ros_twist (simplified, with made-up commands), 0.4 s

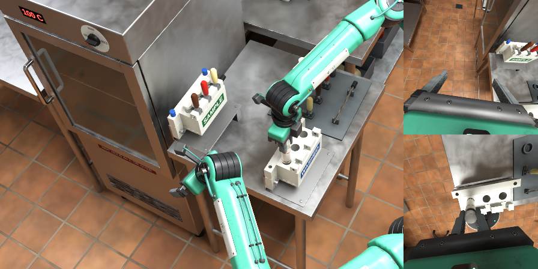R 515 158 1052, 0 0 -100, 14 -99 0, 25. L 611 443 1166, 64 0 -77, 0 -100 0, 110. Camera -56 895 2398, 47 -37 -80, -75 -64 -15

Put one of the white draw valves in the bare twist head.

right_twist: {linear: {x: -0.002, y: -0.001, z: -0.088}, angular: {x: 0.00, y: -0.01, z: 0.01}}
right_gripper: {position: 0.001}
left_twist: {linear: {x: 0.000, y: 0.000, z: 0.000}, angular: {x: 0.00, y: 0.00, z: 0.00}}
left_gripper: {position: 0.110}
